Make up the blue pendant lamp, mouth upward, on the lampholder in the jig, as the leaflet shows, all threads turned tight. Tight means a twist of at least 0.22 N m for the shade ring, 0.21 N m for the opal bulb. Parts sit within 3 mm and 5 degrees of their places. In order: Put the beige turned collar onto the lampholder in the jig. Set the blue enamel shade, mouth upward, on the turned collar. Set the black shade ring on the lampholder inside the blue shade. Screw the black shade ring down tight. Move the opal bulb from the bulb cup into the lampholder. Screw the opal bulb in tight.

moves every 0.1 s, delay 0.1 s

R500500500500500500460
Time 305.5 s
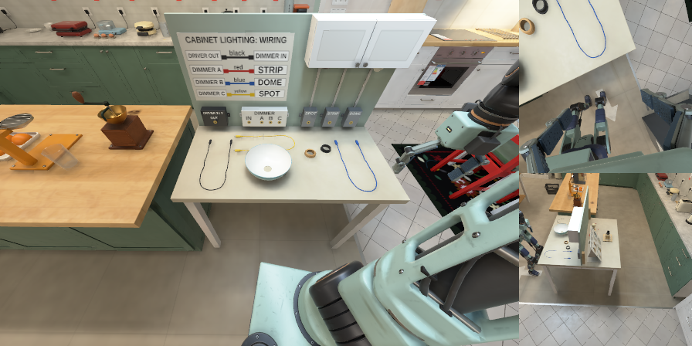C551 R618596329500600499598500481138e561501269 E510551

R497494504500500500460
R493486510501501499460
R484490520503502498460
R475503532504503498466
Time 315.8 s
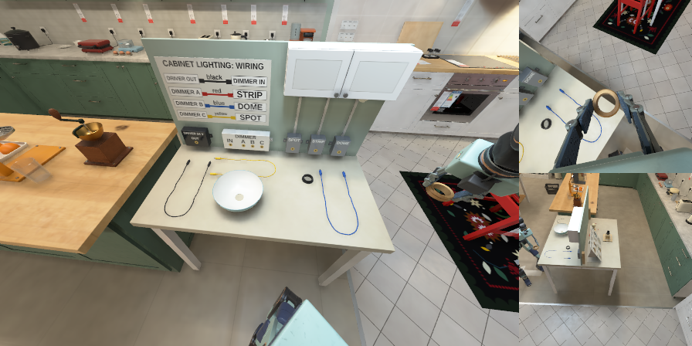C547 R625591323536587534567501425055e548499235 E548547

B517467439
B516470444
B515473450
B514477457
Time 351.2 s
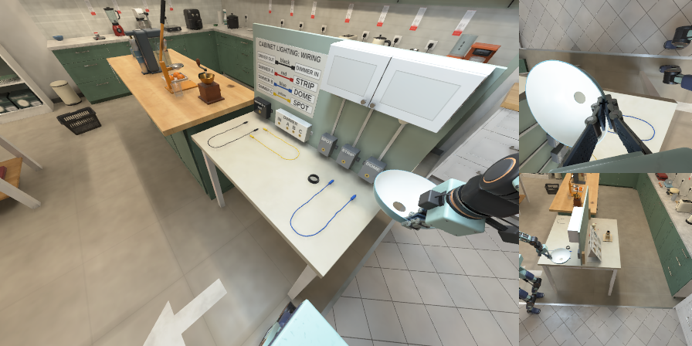C547 R607612310516595526450530419002e550499234 E548547

B508490490
B513483484
B517477479
B521472474
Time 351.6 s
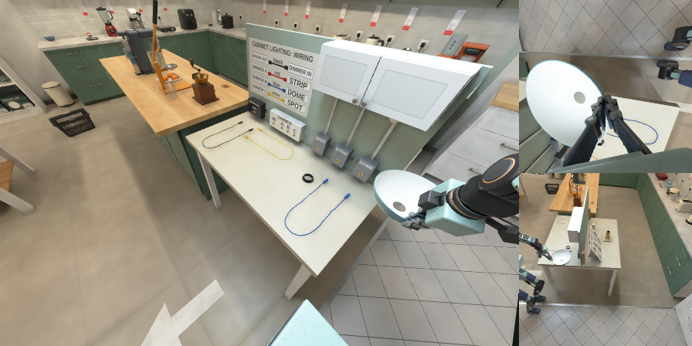C547 R607612310516595526450531419002e550499234 E548547

B524469470
B525467468
B525466468
B524467469
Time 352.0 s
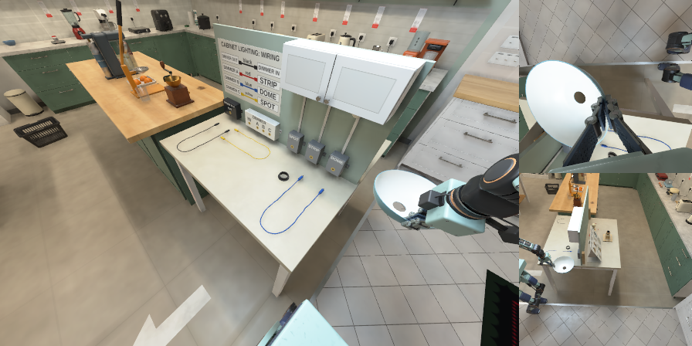C547 R607612310516595526450530419002e550499234 E548547

B522470471
B519475476
B515480481
B510486487
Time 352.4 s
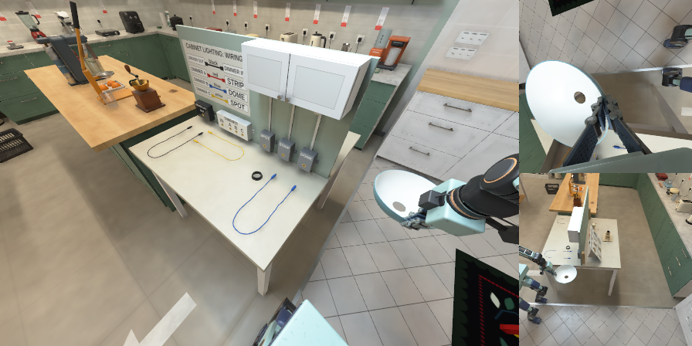C547 R607612310516595526450530419002e549499234 E548547

B505493493
B504499499
B510500504
R500499501501500499500 B520499508
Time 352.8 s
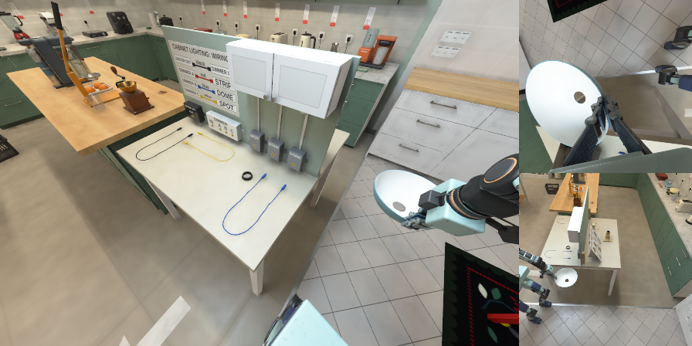C547 R607612310516595526450531419002e550499234 E548547

B532498511
B541497513
B549496516
B555496518
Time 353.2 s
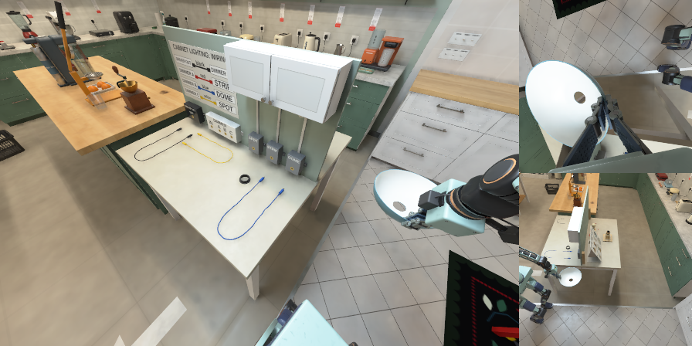C547 R607612310516595526450531419002e550499234 E548547

B560496520
B564497521
B566497522
B566496522
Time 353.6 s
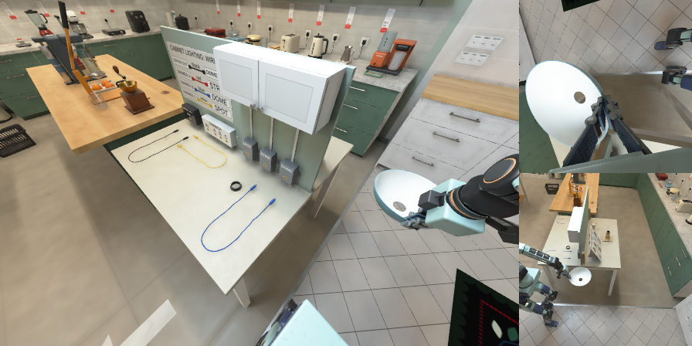C547 R607612310516595526450531419002e550499234 E548547

B564496522
B562496521
B556497519
B550497517
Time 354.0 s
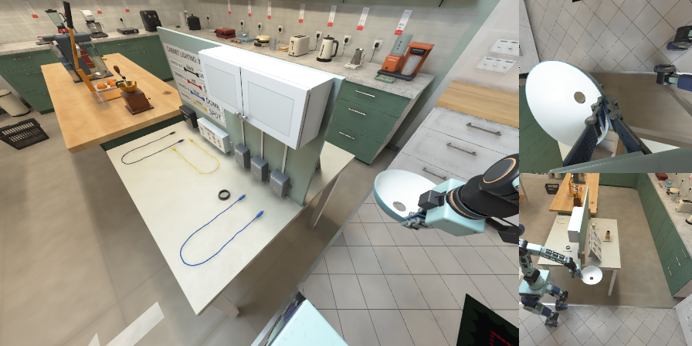C547 R607612310516595526450531419002e549499234 E548547

B543497515
B535498512
B525499509
B515499505
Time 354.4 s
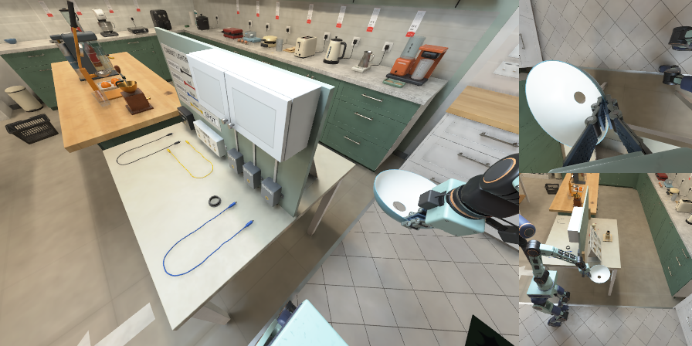C547 R607612310516595526450531419002e549499234 E548547

B507499502
B505499502
B511499506
B520498511
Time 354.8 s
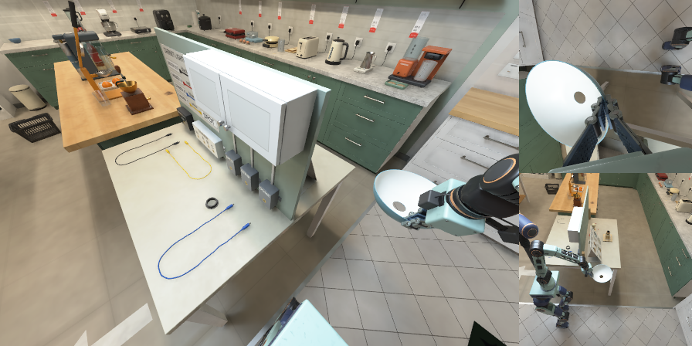C547 R607612310516595526450531419002e550499234 E548547

B530498515
B537497519
B544497522
B550496526
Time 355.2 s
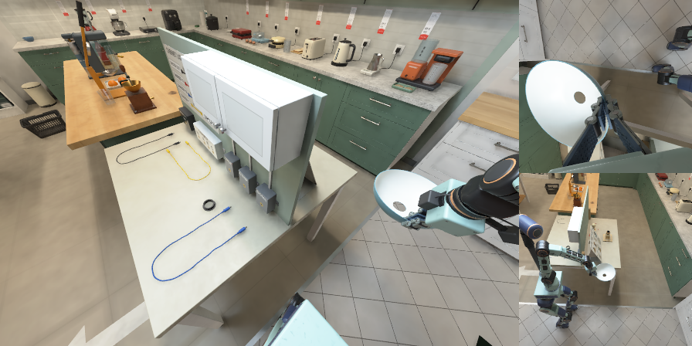C547 R607612310516595526450531419002e550499234 E548547

B556496529
B560496531
B563496532
B567496534
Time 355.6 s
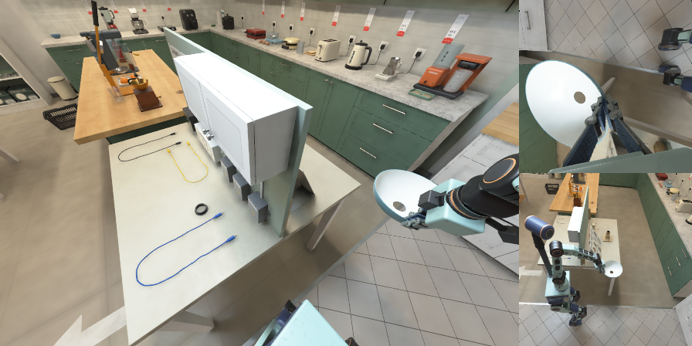C547 R607612310516595526450531419002e549499234 E548547

B569496536
B569496536
B569496536
B569496535
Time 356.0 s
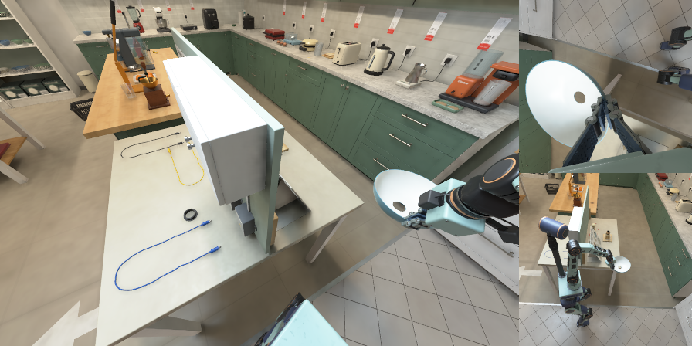C547 R607612310516595526450531419002e549499234 E548547

B566496534
B563496533
B559496531
B554497528
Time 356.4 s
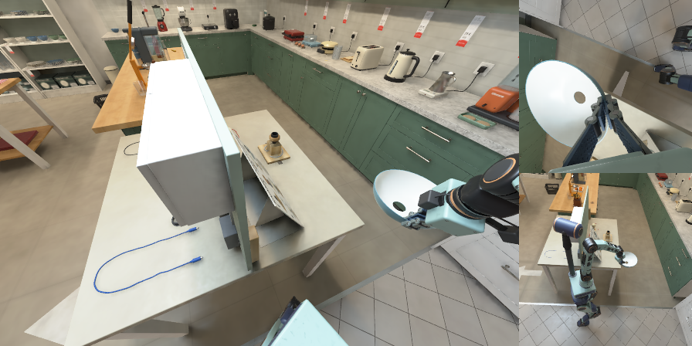C547 R607612310516595526450531419002e550499234 E548547

B549497525
B543497522
B535497518
B528498515
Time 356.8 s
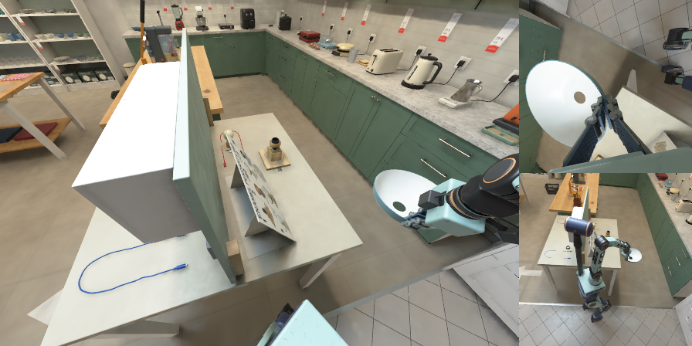C547 R607612310516595526450531419002e549499234 E548547

R499499499 B520498511
B512499507
B504500502
hold
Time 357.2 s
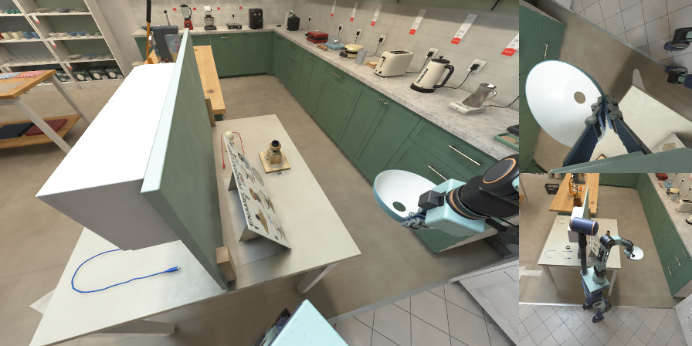C547 R607612310516595526450531419002e549499234 E548547

hold
hold
hold
hold
R496487504501499500500
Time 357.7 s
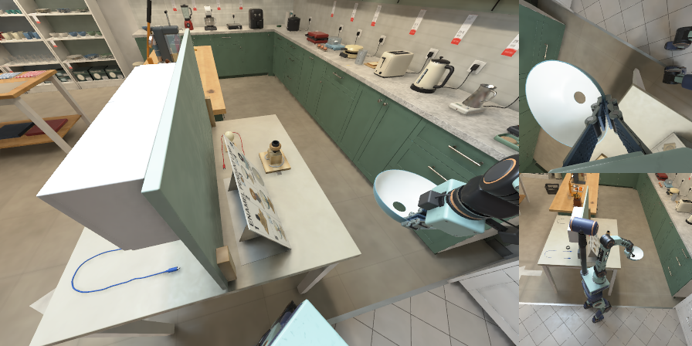C547 R607612310516595526450531419002e549499234 E548547

R491475511500497500500
R481476524500494499500
R472484537500491499500
R467490543500489500500
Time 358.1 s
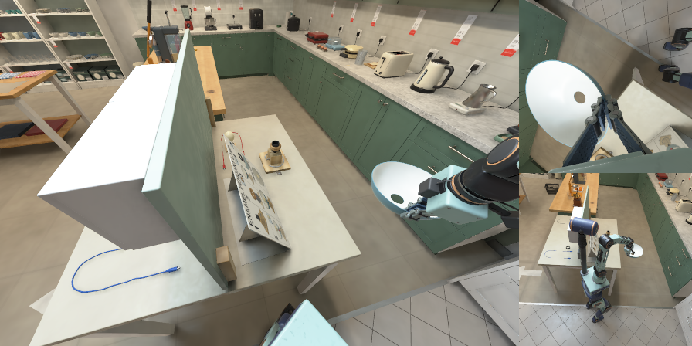C547 R603605315515595526454530416002e548499233 E548547

R466492544500488501500
R466494543501487500500
R466496544501486500500
R466498543501486500500
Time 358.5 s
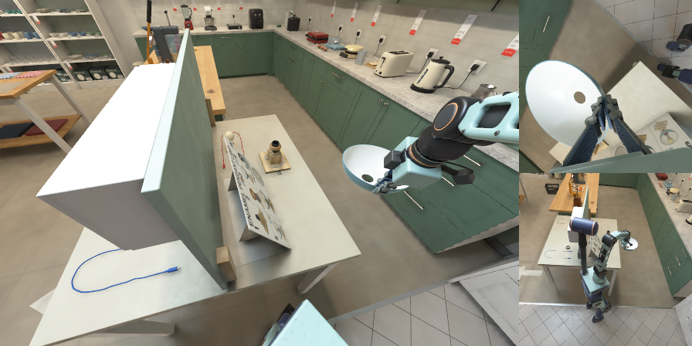C547 R588601334510596526470528409002e552500241 E548547

R467498544501486501500
R467498543501485501500
R467499543501485500500
R466500543502485500500
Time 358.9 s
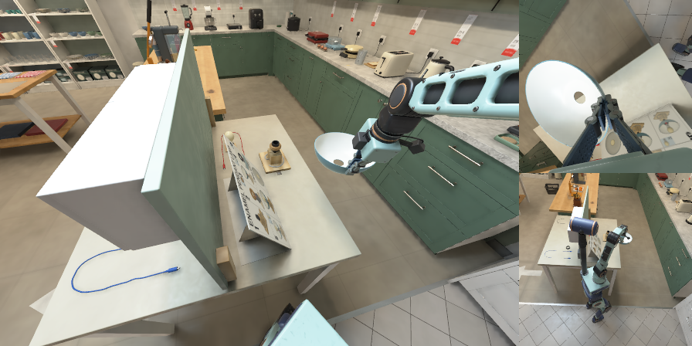C547 R574600353503596526490526404002e559504253 E548547

R466500543503485500500
R467500543503485501500
R467501543502485501500
R467502543502486500500e504526538
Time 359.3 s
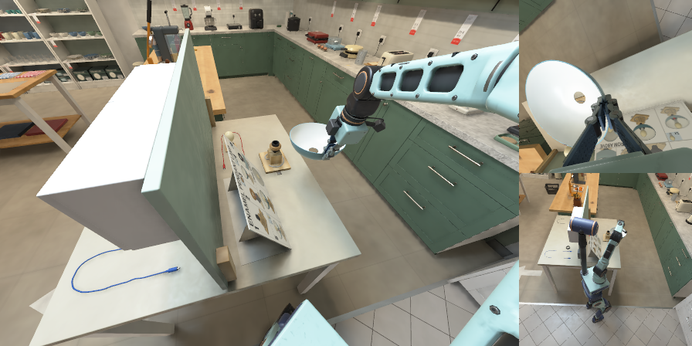C547 R559601372497596527513527405002e562512269 E548547

R466502544503487500500e500528538
R467504543504488501500
R468506542504489501500
R471510540503491501500
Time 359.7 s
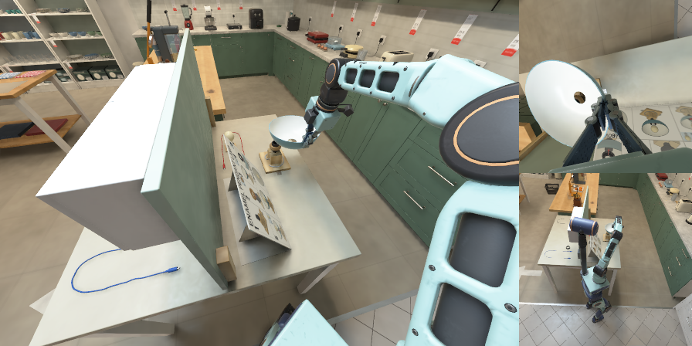C547 R544602392491596526532528410002e562525287 E548547

R474514535503492501500
R484517522503495500500
R493516510503498500500
R499508503
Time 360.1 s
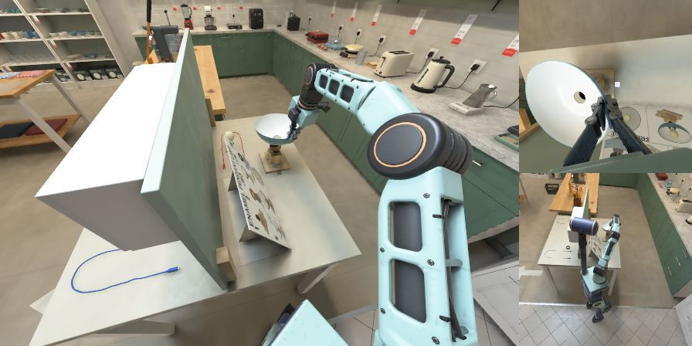C547 R534609406487596526543529414002e555540301 E548547

R501502500
hold
R500498500501500501500
hold
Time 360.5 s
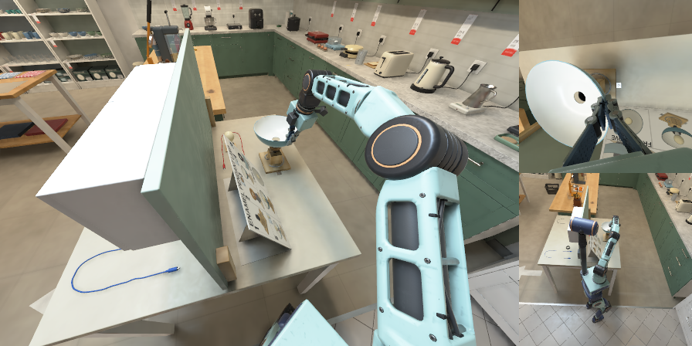C547 R533612407487595527543530415002e556540301 E548547

R500501500
R500504500501500501500
R500505500
R500504499
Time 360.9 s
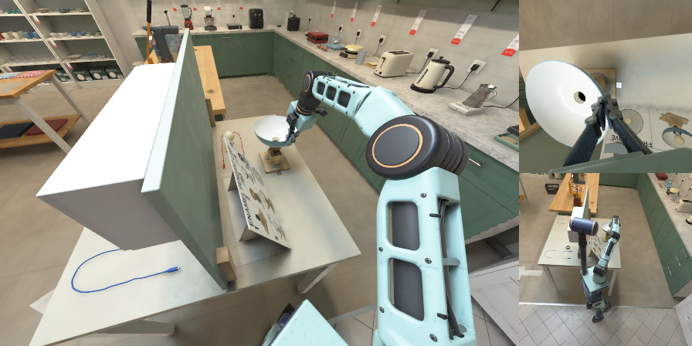C547 R533613407486595528543531415002e556540301 E548547

R500504499
R500504499
R500505499
R500505499
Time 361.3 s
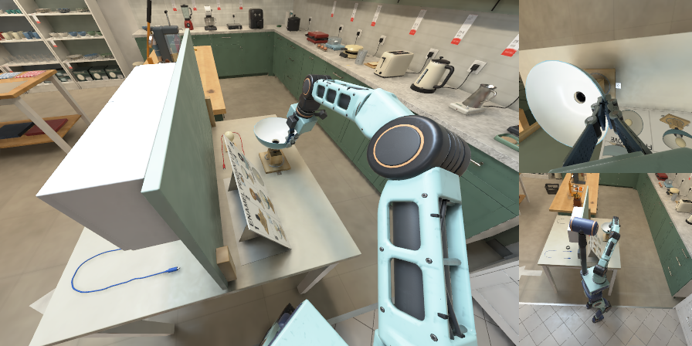C547 R533615406486595528543531415002e557540301 E548547

R500504500
R500504500
R499505500
R500505500502500501500
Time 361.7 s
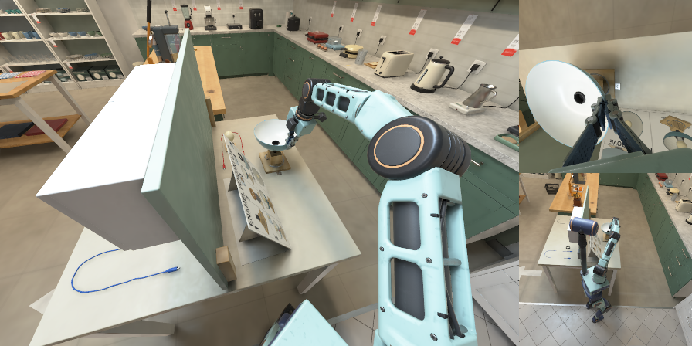C547 R533618406486595527543531415002e557541301 E548547

R500504500
R500502500
hold
R500500500
